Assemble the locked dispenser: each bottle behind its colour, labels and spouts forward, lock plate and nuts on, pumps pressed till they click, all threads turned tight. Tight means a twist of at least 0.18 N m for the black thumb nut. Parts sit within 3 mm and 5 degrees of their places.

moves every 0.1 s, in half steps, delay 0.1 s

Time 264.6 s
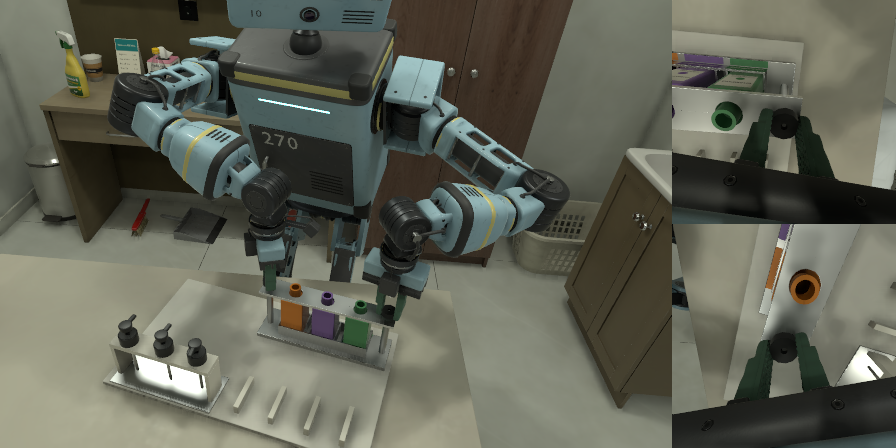C536 R476669431500600500513500401025e411592467 L536670413501600500586499449025e605621446

R500502500502614500500 L502500500500614500500e504490501
R500502500500614500500 L502500500500614502500
R500502500500616500500e510480502 L502500500500616502500
R500502500500614500500 L502500498500614500500
R500502500500614500500 L502502498500614500500
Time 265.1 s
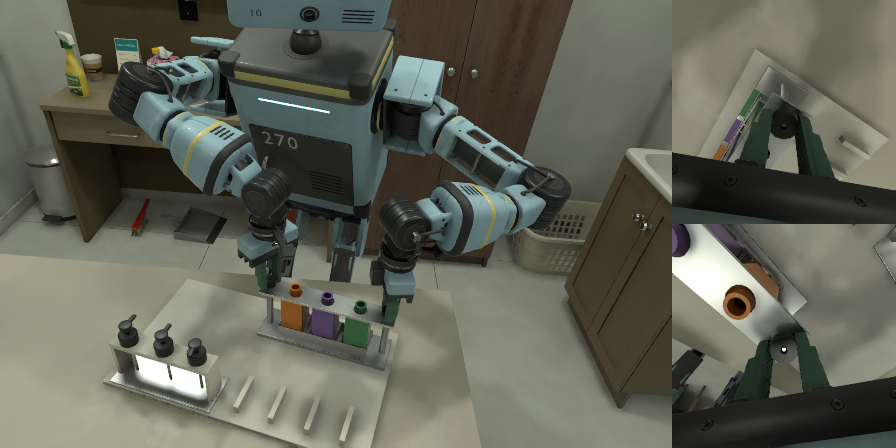C536 R476669431500600500419500442025e413587468 L536670413501600500495500400025e605620446

R500502500500614500500 L502502498500614500500
R500502500500614500500e514476503 L502502498500614500500
R500502500500614500500 L502502498500614500500e502490498
R500502500500616500500 L502502498500614500500
R500502500500614500500 L502502498500614500500
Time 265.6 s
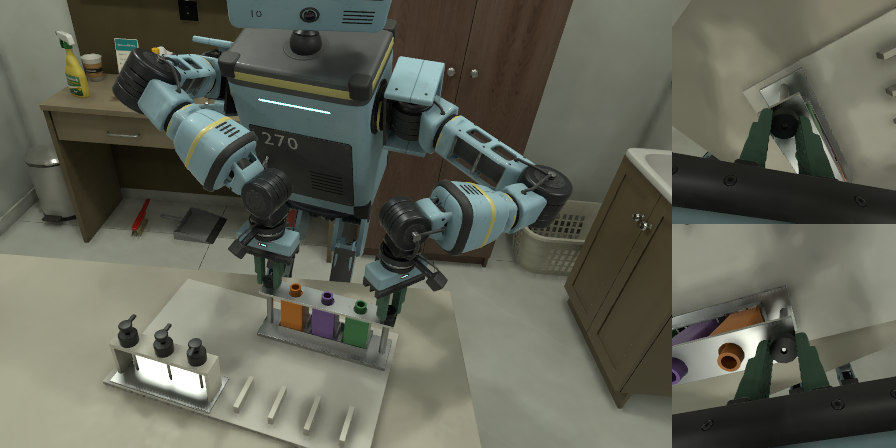C536 R476669431500600500410500544025e417582468 L536670413501600500410500457025e605619446

R500502500500612500500 L500502498500614500500
R500502500500614500500 L500502498500614500500
R500502500500616500500e527468508 L500502498500616500500
R500502500500606500500 L500502498500606500500
R500502500500566500500 L500502498500566500500
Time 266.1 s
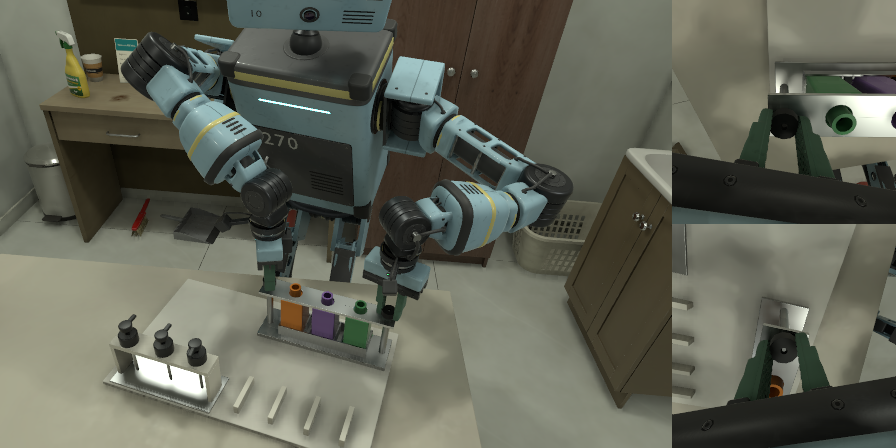C536 R476669431500600499495501600025e422575470 L536670413501600499418501558025e606618446

R500502500500524500500 L500502498500524500500
hold
hold
R500502500500452500510 L500502498500452500510e502496500
R500502500500404500509 L500502498500404500509
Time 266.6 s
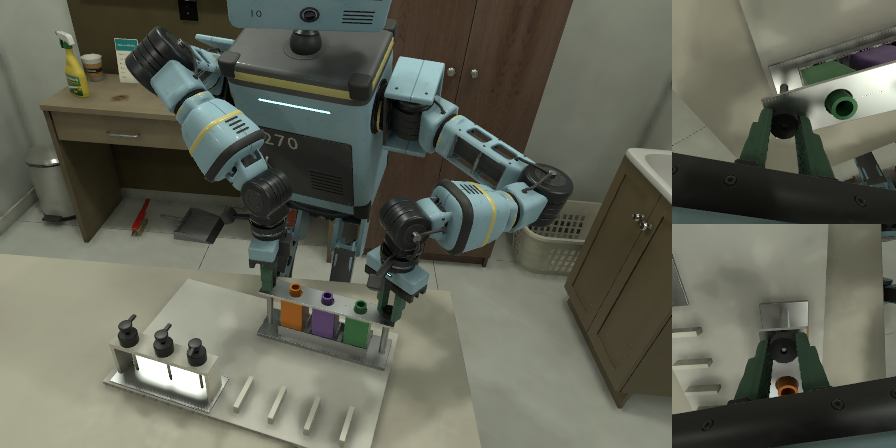C536 R476669431500600499511501599025e424573471 L536670413501600499429501570025e606618446

R500502500500384500500 L500502498500384500500
R500498498500384500500 L498498500500386500500
R500498500500384500500 L500498502500386500500
R500500500500386500500 L500500500500384500500e502498500
R500502500500386500500 L500502500500384500500
